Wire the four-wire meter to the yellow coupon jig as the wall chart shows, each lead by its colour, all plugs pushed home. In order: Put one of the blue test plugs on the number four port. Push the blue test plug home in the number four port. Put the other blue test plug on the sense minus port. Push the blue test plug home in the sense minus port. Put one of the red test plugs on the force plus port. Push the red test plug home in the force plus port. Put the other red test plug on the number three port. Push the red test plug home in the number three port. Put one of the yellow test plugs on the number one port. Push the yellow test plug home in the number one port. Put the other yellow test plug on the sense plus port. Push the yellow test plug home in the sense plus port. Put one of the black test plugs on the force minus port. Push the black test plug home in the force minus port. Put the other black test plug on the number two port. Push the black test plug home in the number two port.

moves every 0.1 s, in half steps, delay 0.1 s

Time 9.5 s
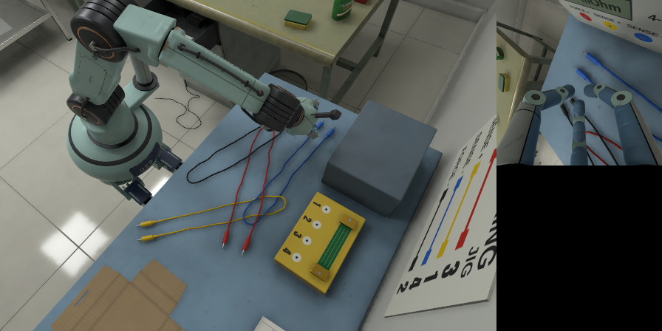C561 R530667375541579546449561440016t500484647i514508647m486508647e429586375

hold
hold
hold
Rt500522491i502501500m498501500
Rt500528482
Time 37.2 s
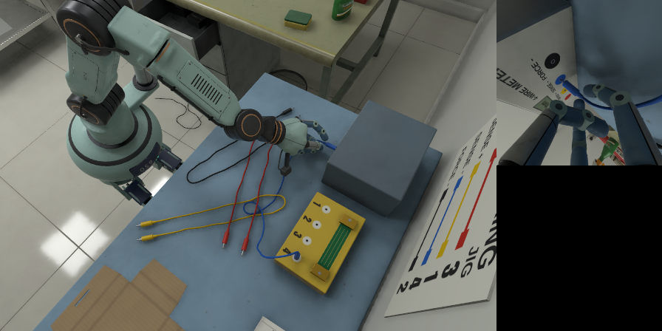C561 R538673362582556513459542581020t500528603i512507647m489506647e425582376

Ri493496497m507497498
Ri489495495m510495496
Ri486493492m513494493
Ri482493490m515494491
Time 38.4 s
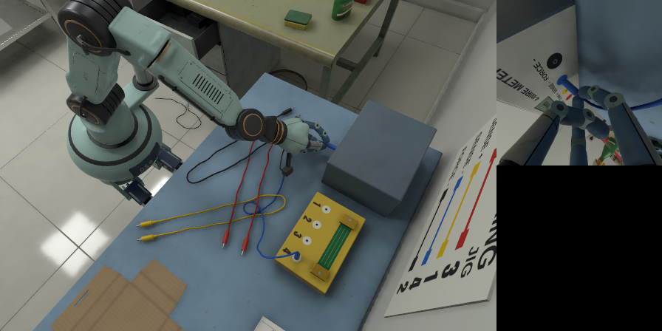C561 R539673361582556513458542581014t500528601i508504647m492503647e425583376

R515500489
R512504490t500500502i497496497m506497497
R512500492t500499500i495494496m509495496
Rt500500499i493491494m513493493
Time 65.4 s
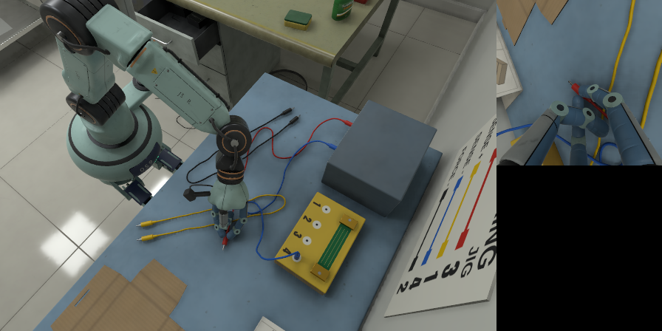C561 R473678303485579440519561577015t500529603i509502648m491503648e420580374

Ri485504493m515502492
hold
hold
Ri492497494m508496494
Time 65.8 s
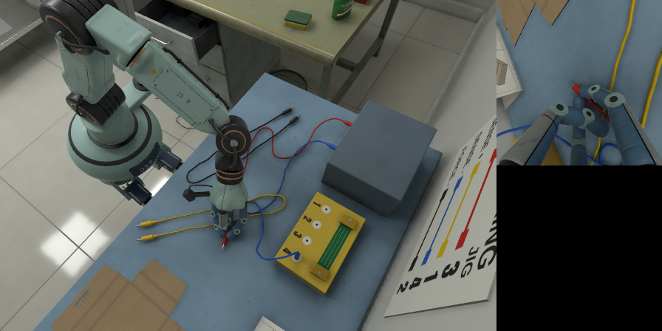C561 R473678302485579440519562576016t500529603i509504647m491504647e419580374

Rt500500498i488495492m512494492
hold
Ri489498494m511498494
hold
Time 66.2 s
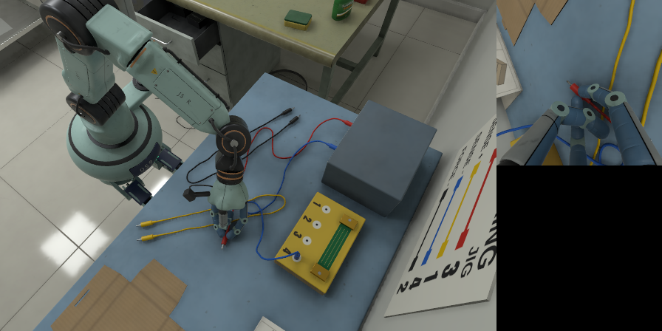C561 R473678303485579440519561577015t500529601i510501646m491501646e419580374

Rm511498494
Rt500500501i489498494
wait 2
R502480500
R502454500500500498500
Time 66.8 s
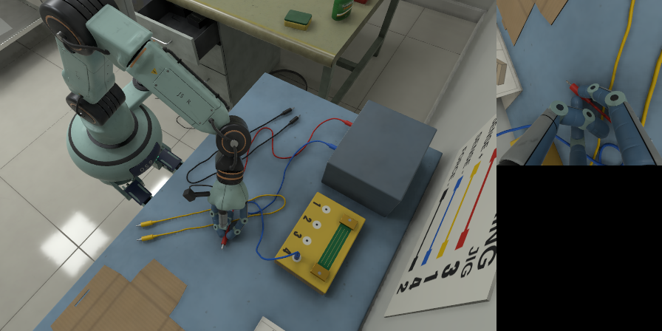C561 R473678302485579440519561577015t500529602i510501646m491501645e419580374

R500416498507502487500
R499388496515508477500
R497368493524512466500
R499366494530514459500
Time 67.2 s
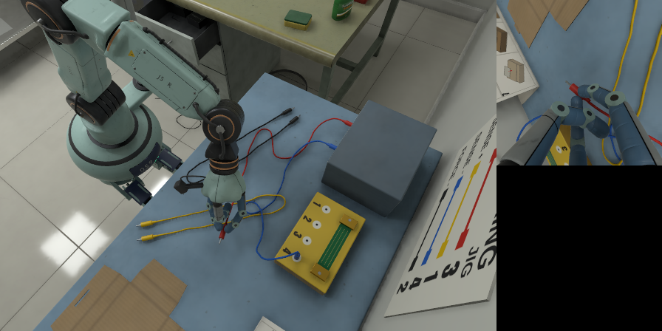C561 R473662302491583445527555579015t500529602i510501645m491501645e411575378

R502370492534516458500
R506376491536518459500
R517384489540518458500
R534392487545518457500
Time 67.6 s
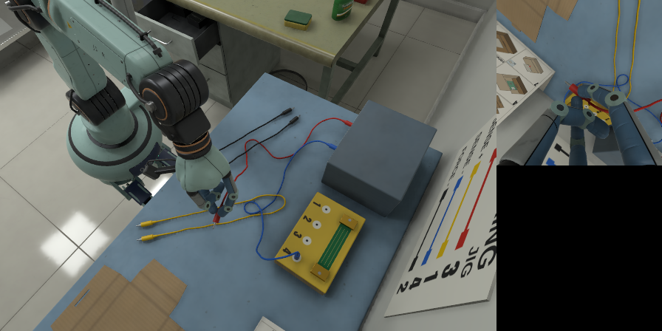C561 R474633302514593466549523584015t500529602i510500645m491501645e402571382

R566422480547520455500
R593462478548520459500
R608504477549518462500
R612540476554518461500
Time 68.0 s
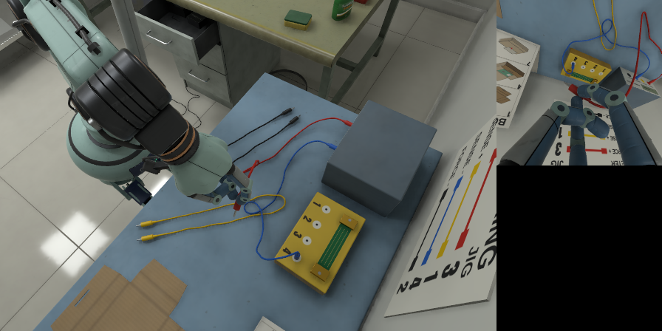C561 R488615299542591494561477576015t500528602i510500645m491501645e409577369

R599578477555518463500
R582606481554516467500
R563626485552514469500
R543634489547512472500
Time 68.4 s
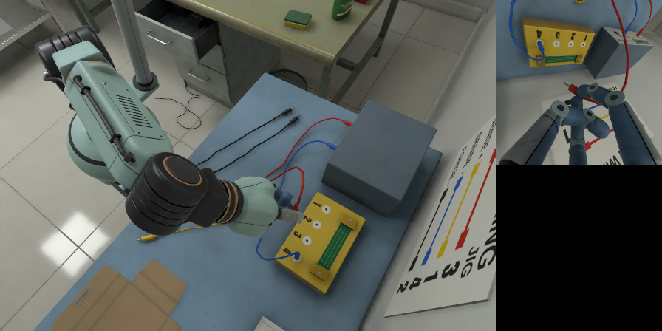C561 R511628296565573520557435551015t500529602i510500645m491501645e419590353

R526626494539508480500
R513610497530506486500
R506582499518504492500
R502550500509500496500
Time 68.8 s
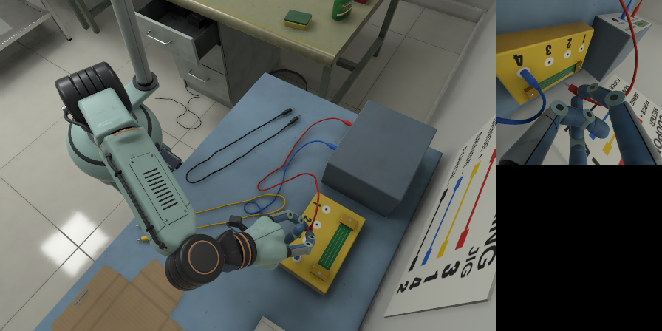C561 R518654294577553535547415525015t500529602i510500645m491501645e423600343

R500524502
hold
hold
hold
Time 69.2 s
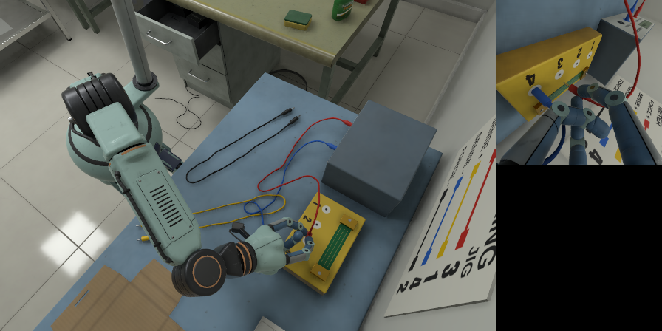C561 R518660294578550537545413522015t500529602i510500645m491501645e424603341

R496512501511500496500
R494522501522500493500
R496516499516500493500
hold
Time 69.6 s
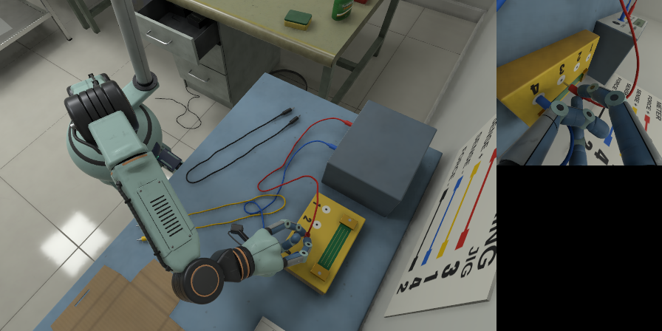C561 R517663294580544541542410513015t500529602i510500645m491501645e425606339

hold
hold
hold
R504504501
R508508502
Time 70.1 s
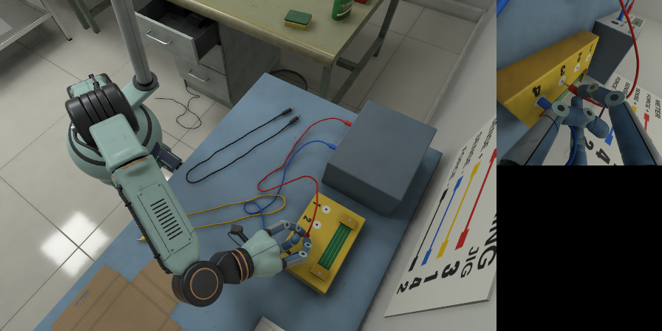C561 R517663295580543542541410513015t500529602i510500645m491501645e425607338

R508508500
R504506499
R500508500
R500508500
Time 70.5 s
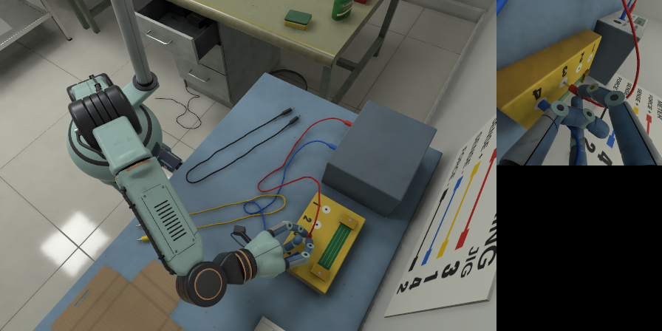C561 R519664295580543542541410513015t500529602i510500645m491501645e426608338

R500510500
R500512500
R500510500
hold
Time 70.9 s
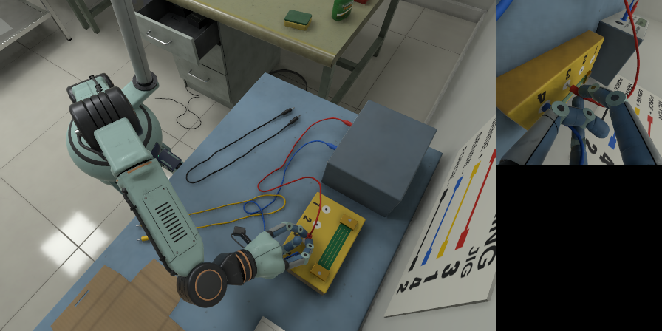C561 R519666295580543542541410513015t500528602i510501646m491503645e426609337

hold
Rt500499499i506504500m494504499
Ri508505499m492505499
R500502500i508505499m492505499
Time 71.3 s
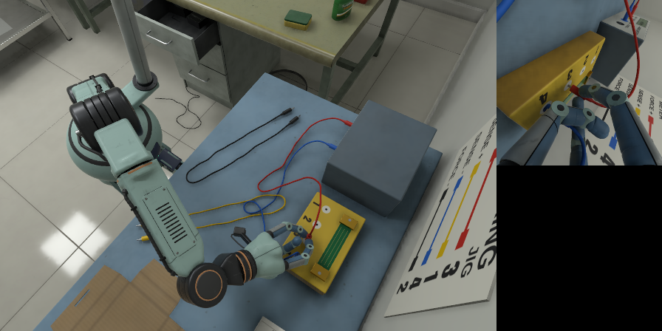C561 R519667295580543542541410513017t500528601i511503645m490504644e426609337

Rt500500501i509506500m490506501
Ri503504502m496503502
Rt500501502i499502502m500502502
hold
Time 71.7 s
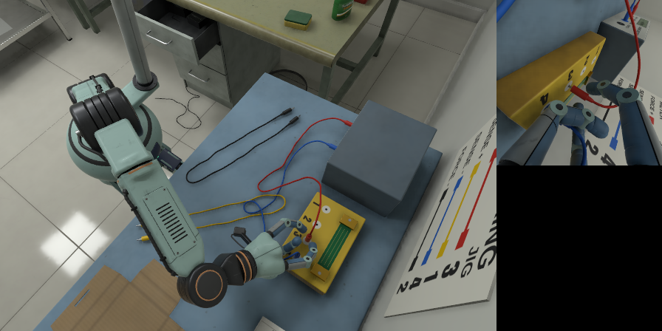C561 R519667295580543542541410513031t500528602i520509646m481510646e426609337

Ri497500501
hold
hold
R500494502494506509500
R501488504488512518500
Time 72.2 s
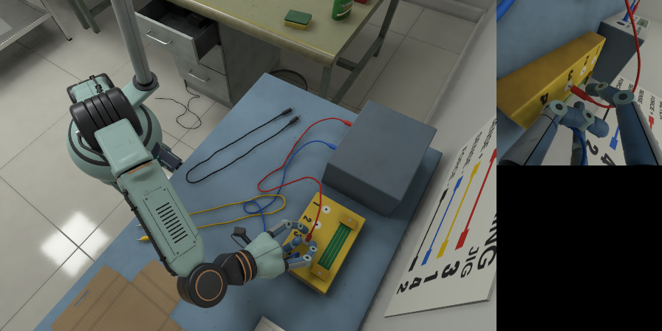C561 R519667295580543542541410513029t500529603i517509647m483510646e426609337

R503484507485514521500
R503484505483514523500
R503484507483514523500
R503486507485514519500
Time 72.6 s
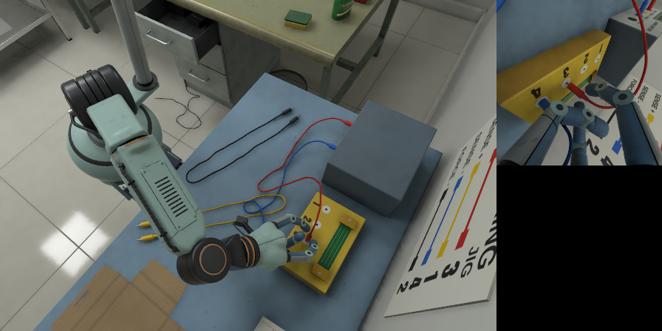C561 R519664295576558529555419517029t500529603i516509647m483510646e425600345

R502492502491510512500
hold
hold
hold
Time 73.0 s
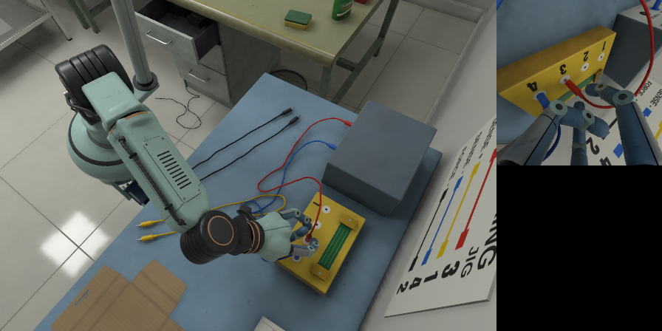C561 R519663296572567519564426518029t500529603i516509647m483510646e424595350

Ri492495500m509495501
Ri489494498m509495500
Rm510494499
Rm507496498
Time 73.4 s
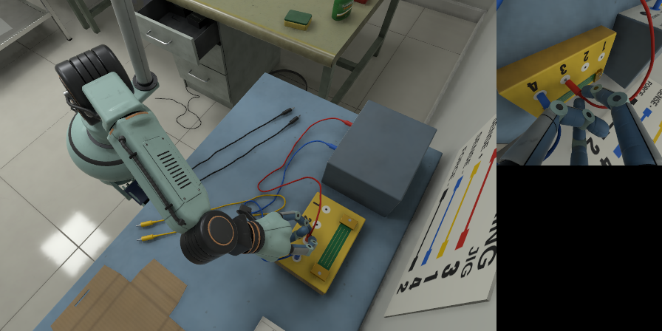C561 R519663296572567519564426518018t500529603i509505647m489506647e424595350

Ri494497498m508496497
Ri490496497m512494495
Rt500500499i487496495m514493493
Rt500499498i484496493m517492491
